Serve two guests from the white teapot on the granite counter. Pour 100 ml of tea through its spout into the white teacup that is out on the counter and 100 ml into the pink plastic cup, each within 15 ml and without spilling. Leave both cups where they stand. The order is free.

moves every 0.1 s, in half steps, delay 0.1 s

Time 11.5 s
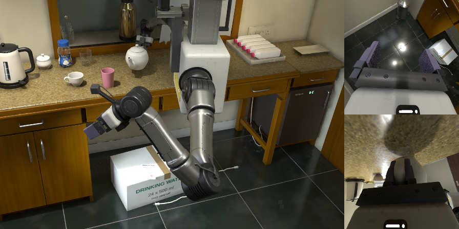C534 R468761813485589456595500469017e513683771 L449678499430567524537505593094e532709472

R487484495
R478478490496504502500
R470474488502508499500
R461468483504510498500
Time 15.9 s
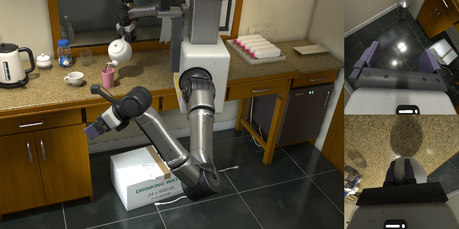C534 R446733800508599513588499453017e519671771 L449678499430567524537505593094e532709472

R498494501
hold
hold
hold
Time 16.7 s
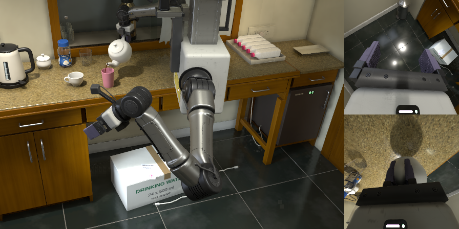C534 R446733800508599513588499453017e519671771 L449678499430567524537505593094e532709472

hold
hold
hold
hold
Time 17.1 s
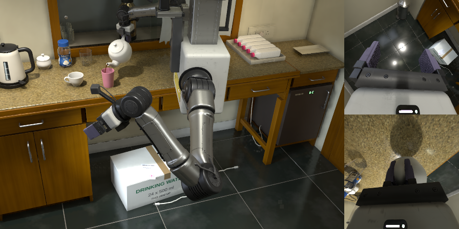C534 R446733800508599513588499453017e519671771 L449678499430567524537505593094e532709472

hold
hold
hold
hold
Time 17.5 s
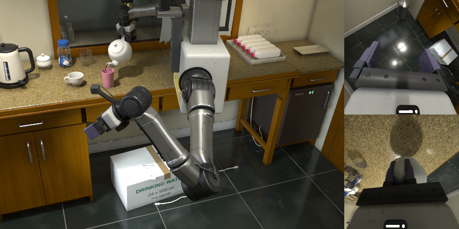C534 R446733800508599513588499453017e519671771 L449678499430567524537505593094e532709472

hold
hold
hold
hold
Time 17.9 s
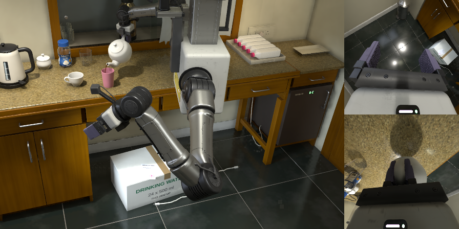C534 R446733800508599513588499453017e519671771 L449678499430567524537505593094e532709472

hold
hold
hold
hold
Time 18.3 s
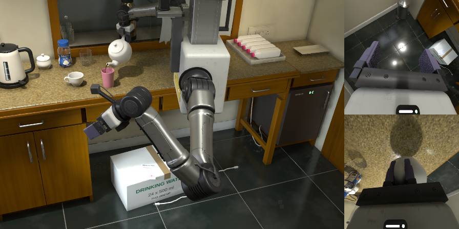C534 R446733800508599513588499453017e519671771 L449678499430567524537505593094e532709472

hold
hold
hold
hold
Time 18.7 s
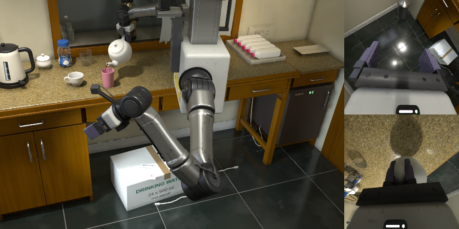C534 R446733800508599513588499453017e519671771 L449678499430567524537505593094e532709472

hold
hold
hold
hold
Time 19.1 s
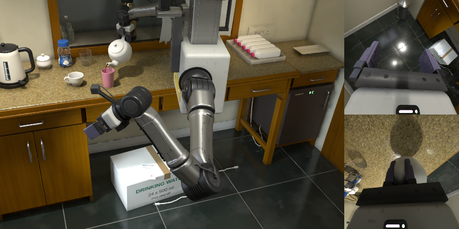C534 R446733800508599513588499453017e519671771 L449678499430567524537505593094e532709472

hold
hold
hold
hold
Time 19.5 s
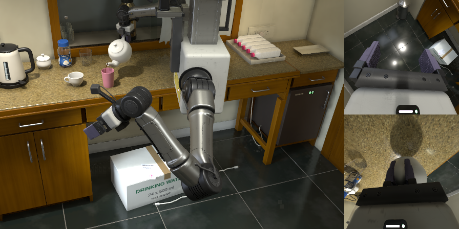C534 R446733800508599513588499453017e519671771 L449678499430567524537505593094e532709472

hold
hold
hold
hold
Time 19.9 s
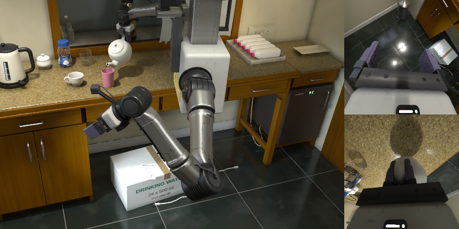C534 R446733800508599513588499453017e519671771 L449678499430567524537505593094e532709472

hold
hold
hold
hold
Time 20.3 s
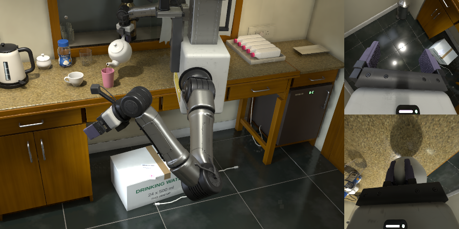C534 R446733800508599513588499453017e519671771 L449678499430567524537505593094e532709472

hold
hold
hold
hold
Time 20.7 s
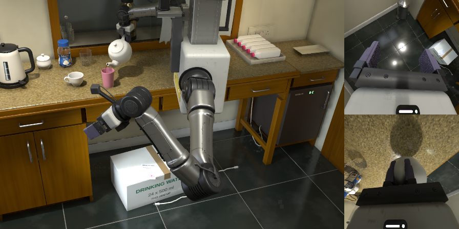C534 R446733800508599513588499453017e519671771 L449678499430567524537505593094e532709472

hold
hold
hold
hold
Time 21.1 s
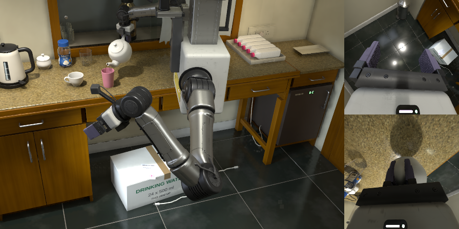C534 R446733800508599513588499453017e519671771 L449678499430567524537505593094e532709472

hold
hold
hold
hold
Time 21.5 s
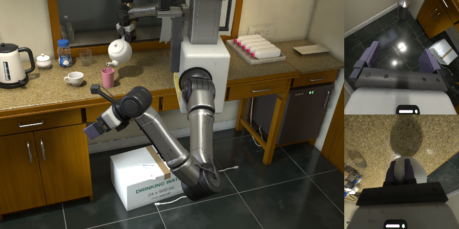C534 R446733800508599513588499453017e519671771 L449678499430567524537505593094e532709472

hold
hold
hold
hold
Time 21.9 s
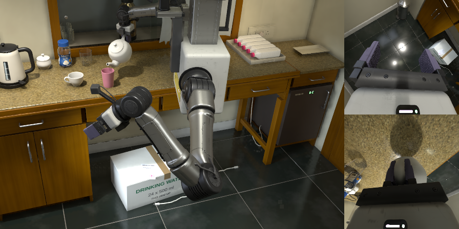C534 R446733800508599513588499453017e519671771 L449678499430567524537505593094e532709472

hold
hold
hold
hold
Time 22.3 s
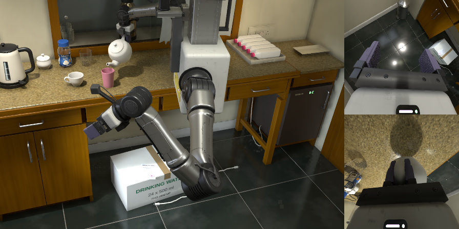C534 R446733800508599513588499453017e519671771 L449678499430567524537505593094e532709472

hold
hold
hold
hold
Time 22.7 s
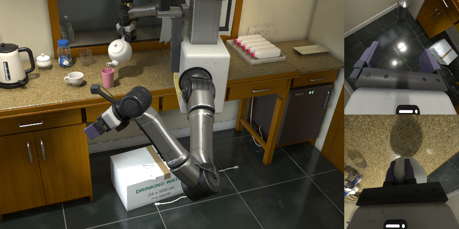C534 R446733800508599513588499453017e519671771 L449678499430567524537505593094e532709472

hold
hold
hold
hold
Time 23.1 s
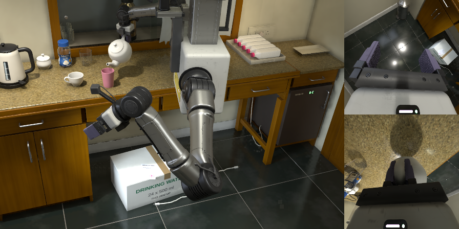C534 R446733800508599513588499453017e519671771 L449678499430567524537505593094e532709472

hold
hold
hold
hold
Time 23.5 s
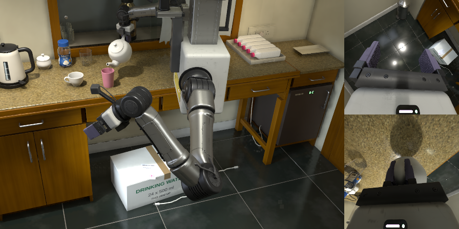C534 R446733800508599513588499453017e519671771 L449678499430567524537505593094e532709472

hold
hold
hold
hold
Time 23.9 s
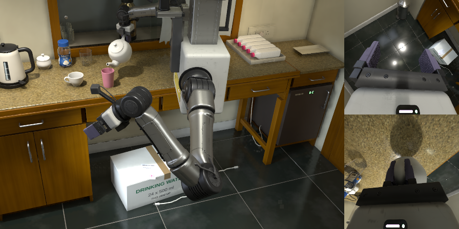C534 R446733800508599513588499453017e519671771 L449678499430567524537505593094e532709472

hold
hold
hold
hold
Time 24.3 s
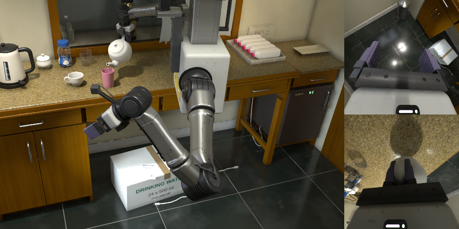C534 R446733800508599513588499453017e519671771 L449678499430567524537505593094e532709472

hold
hold
hold
hold
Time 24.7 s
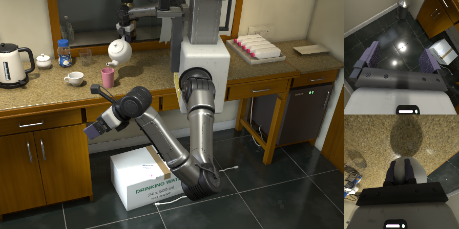C534 R446733800508599513588499453017e519671771 L449678499430567524537505593094e532709472

hold
hold
hold
hold
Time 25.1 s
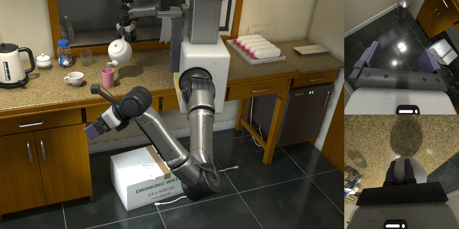C534 R446733800508599513588499453017e519671771 L449678499430567524537505593094e532709472

hold
hold
hold
hold
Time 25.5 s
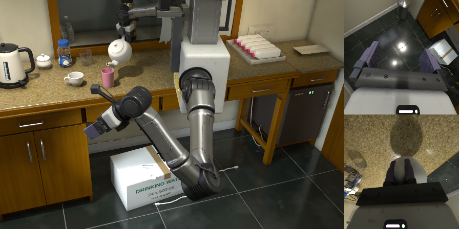C534 R446733800508599513588499453017e519671771 L449678499430567524537505593094e532709472

hold
hold
hold
hold
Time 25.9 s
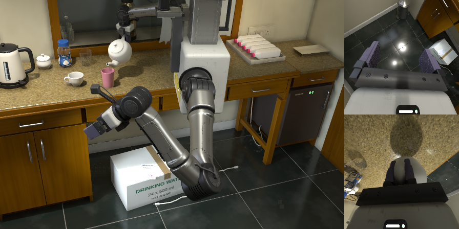C534 R446733800508599513588499453017e519671771 L449678499430567524537505593094e532709472

hold
hold
hold
hold
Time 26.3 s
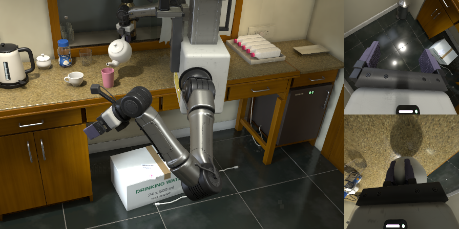C534 R446733800508599513588499453017e519671771 L449678499430567524537505593094e532709472

hold
hold
hold
hold
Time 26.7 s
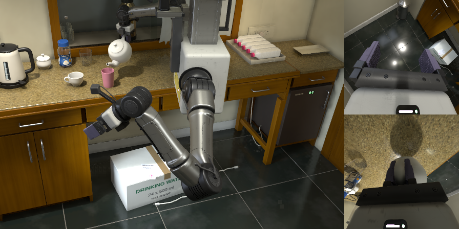C534 R446733800508599513588499453017e519671771 L449678499430567524537505593094e532709472

hold
hold
R497490499498500501500
R496486497500500500500
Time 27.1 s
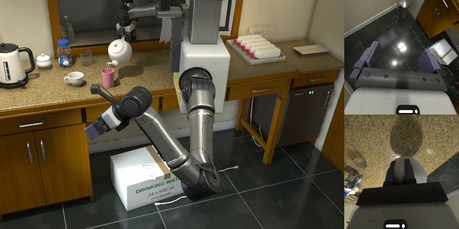C534 R446733800508599513588499453017e519671771 L449678499430567524537505593094e532709472

hold
hold
hold
hold
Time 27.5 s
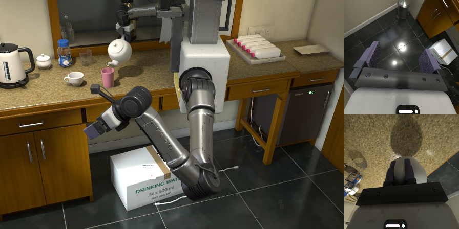C534 R445732800509598515588499453017e519671771 L449678499430567524537505593094e532709472

R497492499
hold
hold
R498494501
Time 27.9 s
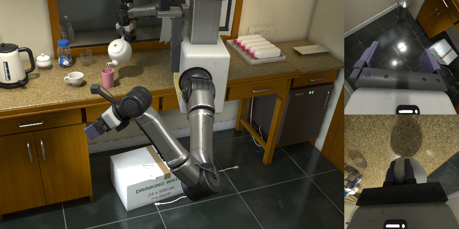C534 R445732800509598515588499453017e519671771 L449678499430567524537505593094e532709472

R499498503495500503500
R500502504491500504500
R498508505488500508500
R494512505486502509500
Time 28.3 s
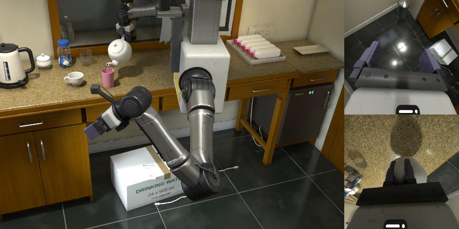C534 R445733800508599513588499453017e519672771 L449678499430567524537505593094e532709472

R482516504484504508500
R465516501484504508500
R450518497486506509500
R438520496486508509500
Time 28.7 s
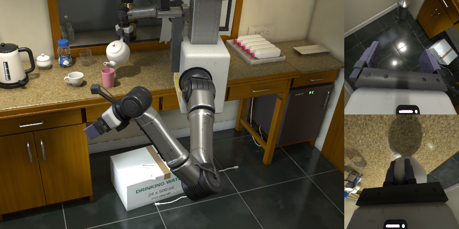C534 R442738801504600505587499451017e515675771 L449678499430567524537505593094e532709472

R428524492488510508500
R418524490492512506500
R419524487494512505500
R427520486493510503500
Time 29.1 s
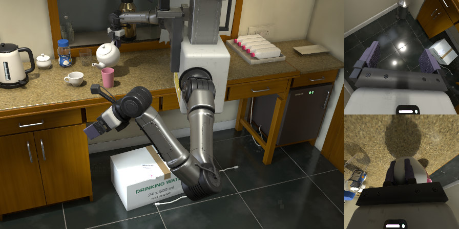C534 R428744800500600500583499445017e502686769 L449678499430567524537505593094e532709472

R442518490495508503500
R455518493495506504500
R470514497
R481506498
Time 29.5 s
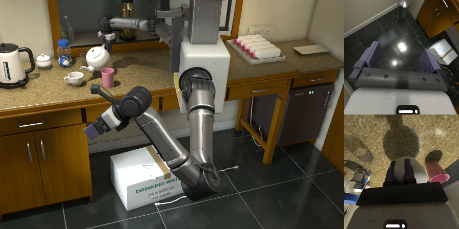C534 R414750797500600499579499439017e488695764 L448678499430567524537505593094e532709472

R489498501
hold
R497494499
hold
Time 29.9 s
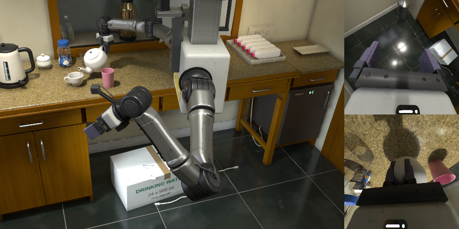C534 R413751797500600499579499439017e486696763 L449678499430567524537505593094e532709472

hold
R498492501497502504500
hold
R498490501
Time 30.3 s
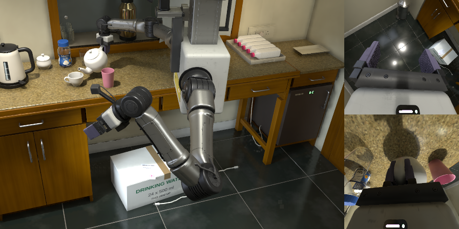C534 R413751797500600499579500439017e487696763 L449678499430567524537505593094e532709472

R496488500498500501500
R495480498502500499500
R493472494505500497500
R492464493508500494500
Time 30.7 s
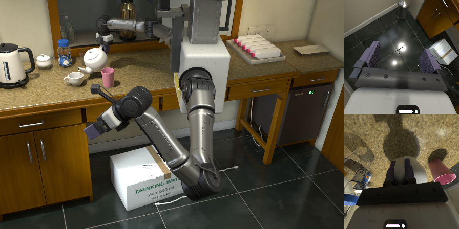C534 R413750797502600502579500438017e486696763 L449678499430567524537505593094e532709472

R489460490511500490500
R487456486513500490500
R486454484515500489500
R487456486514500491500
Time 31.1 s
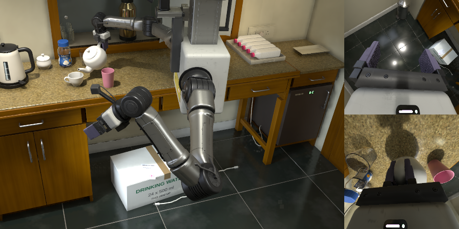C534 R411743794510599513579500438017e483694762 L449678499430567524537505593094e532709472

R487462486512500492500
R489468490508500494500
R492478493503500496500
R494486496500500500500
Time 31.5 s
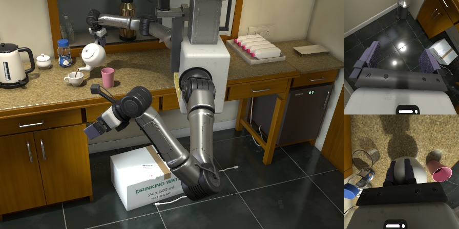C534 R409736792519595524579500439017e479693760 L449678499430567524537505593094e532709472

hold
hold
hold
hold
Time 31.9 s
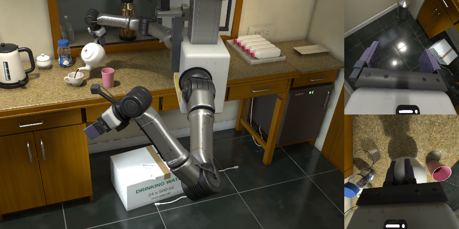C534 R408735791520595525579500439017e478693760 L449678499430567524537505593094e532709472

hold
R496494502
hold
hold
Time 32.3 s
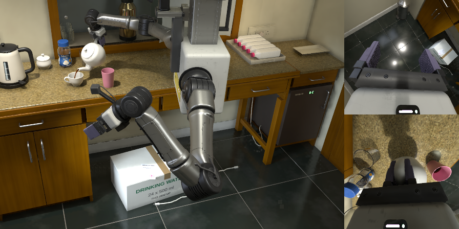C534 R408735791520595525579500439017e478693760 L449678499430567524537505593094e532709472

hold
hold
hold
hold
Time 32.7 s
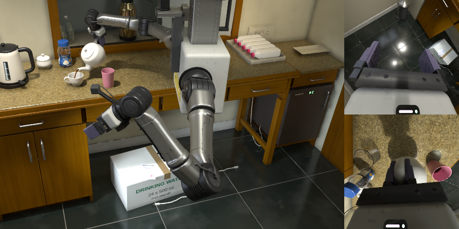C534 R408735791520595525579500439017e478693760 L449678499430567524537505593094e532709472

hold
hold
hold
hold
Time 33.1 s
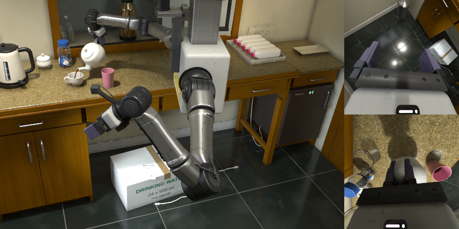C534 R408735792520595525579500439017e478693760 L449678499430567524537505593094e532709472

hold
hold
hold
hold
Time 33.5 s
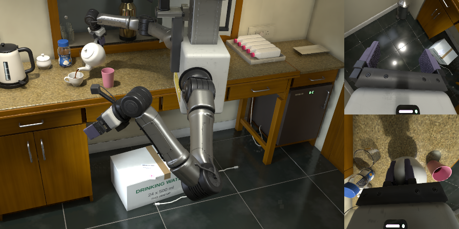C534 R408735792520595525579500439017e478693760 L449678499430567524537505593094e532709472

hold
hold
hold
hold
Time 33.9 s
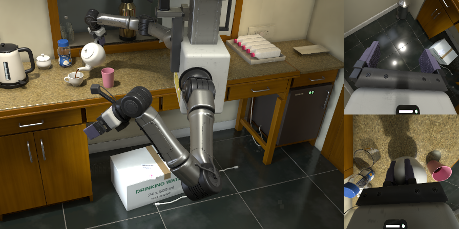C534 R408735792520595525579500439017e478693760 L449678499430567524537505593094e532709472

hold
hold
hold
hold
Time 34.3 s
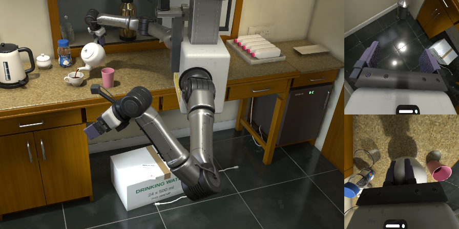C534 R408735792520595525579500439017e478693760 L449678499430567524537505593094e532709472

hold
hold
hold
R498494501
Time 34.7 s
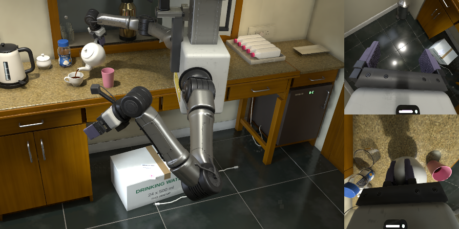C534 R408735792520595525579500439017e478693760 L449678499430567524537505593094e532709472

R499498503495500504500
R501504506494500505500
R504512509488500508500
R507520510484500512500
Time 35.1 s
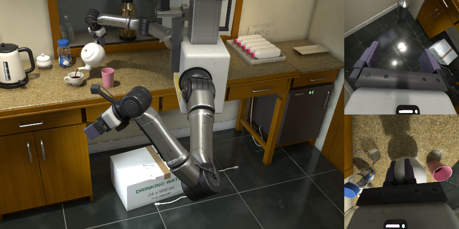C534 R409736792518595524579500439017e479693760 L449678499430567524537505593094e532709472

R514528516481500516500
R521532521477498517500
R533532524474496519500
R545530525473494522500
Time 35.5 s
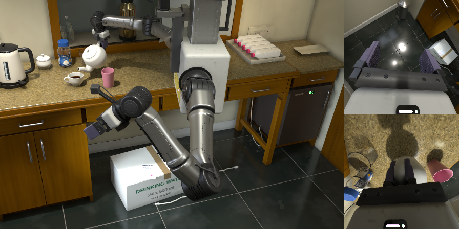C534 R412743795510599512579500439017e484694762 L449678499430567524537505593094e532709472

R557522528473490522500
R567512530474488519500
R573504532473488517500
R576504531471488518500
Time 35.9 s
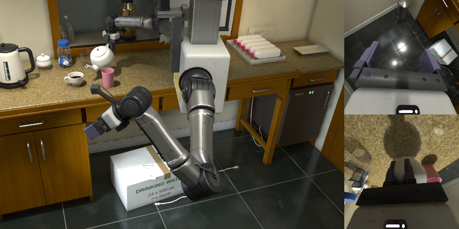C534 R425749801494599491584500446017e501688769 L449678499430567525537505593094e532709472

R578508530471488518500
R576512526470488516500
R574518525472488515500
R571522524475488514500
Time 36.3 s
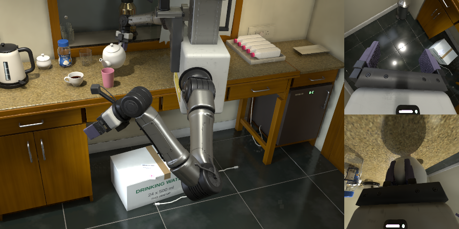C534 R440752806486595473588500453017e508683771 L449678499430567525537505593094e532709472

R574526525480488509500
R575532524484486508500
R570538522487488506500
R561540518490490502500
